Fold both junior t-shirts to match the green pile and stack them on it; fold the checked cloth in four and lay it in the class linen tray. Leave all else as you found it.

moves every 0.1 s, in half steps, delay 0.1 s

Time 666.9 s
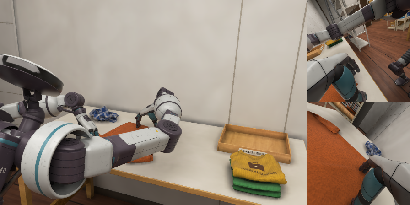C517 R495665662506599512410500544114t522491653i530626655m506625655e518624537 L419657572492598481412502547070t521487653i530397655m506397654e293628604

L504474499e504484505
L502482499500498500500
Ri501498500 L503490501500498500500
hold
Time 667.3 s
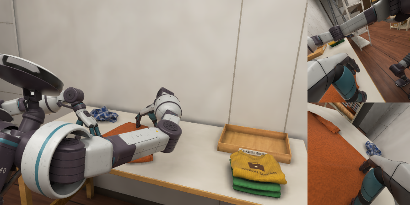C517 R495666662506599512410500544114t522491653i530626654m506625655e517624537 L420651572491598481410501544070t521487653i530397655m506397654e294624605

hold
hold
R502484499m499501499 L525494497500496500500t500498500i500502500m500502500
R504462499t500499500i500498501 L548486491502492499500t500495500i500505500m500505500
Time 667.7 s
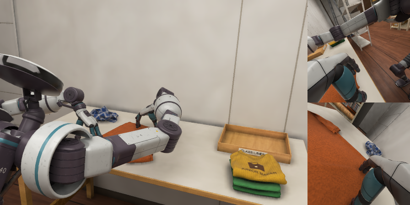C517 R495665662506599512410500544114t522491653i530626654m506625655e517624537 L420651572491598481410501543070t521487653i530397655m506397654e294624605

R506448500 L558482489504492500500t500491500i500509500m500508500
R506452498i500501500 L554484489506492498500t500489500i500510500m500510500
R503468497i500501500e504478499 L534490493t500489500i500511500m500511500e528486510
Rm500500501 Lt500490500i500506500m500510500e505490502
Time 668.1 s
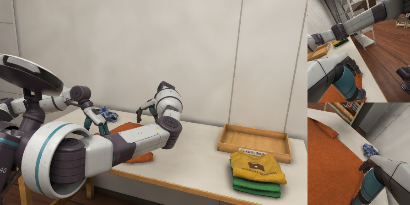C517 R497655661506599512410501544115t521490653i530625655m505626654e518619538 L432648570493598483408500538050t522477653i530407655m506406654e305622609

Rt500501500 Lt500498500i500505500m500505500
R499500503 Lt500498500i500504500m500503500
Lt500501500i500501500m500501500
Lt500493499i500504499m500502500
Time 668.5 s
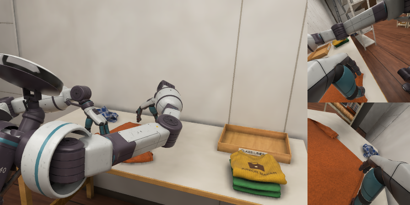C517 R496655661507599511410501544115t522491653i530626655m505626655e518618538 L433647570493598483407500538038t522472653i530414655m506414654e306621609

Lt500498500i500501500m500501500
R498498501 Lt500496500i500503500m500501500
Lt500492498i500506499m500503499
Lt500501500i500499500m500499500
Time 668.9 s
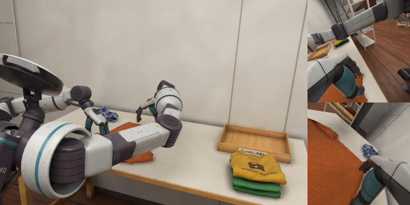C517 R496655661507599511410501544115t522491653i530626655m505626655e518618538 L433647570493598483407500538032t522468653i530416654m506415654e305621609

Lm500499500
Li500496501
R504498499t500505501i500497500m500497500 L506500500
R511496496500502500500t500509501i500493500m500494500 L517500500502498499500
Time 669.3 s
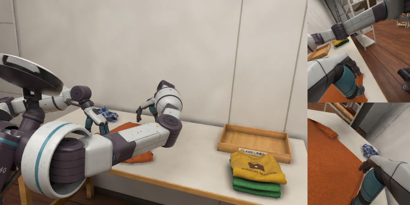C517 R496655661507599511410501544114t522491653i530625655m505626655e518618538 L433647570494598483407500538034t522469653i530415655m506415654e305621609

R520494490500506500500t500512501i500491500m500491500 L533500497504496500500
R528492484500508500500t500511500i500490500m500490500 L548498496506496498500
R536492481501508502500t500509500i500490500m500489500 L558498494507496497500
R538490482501508502500t499508500i500489500m500489500 L562498494507494497500
